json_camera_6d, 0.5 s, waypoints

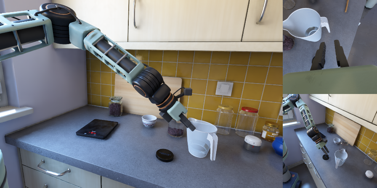R 179 123 479, 69 69 20, 19 10 -98, 22. Camera 374, 5 -98 -21
{"arm": {"position": [0.179, 0.123, 0.479], "rotation": [0.698, -0.713, 0.066, 0.189, 0.095, -0.977], "gripper": 0.022}}

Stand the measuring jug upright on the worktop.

{"arm": {"position": [0.152, 0.091, 0.469], "rotation": [0.697, -0.714, 0.067, 0.192, 0.096, -0.977], "gripper": 0.080}}
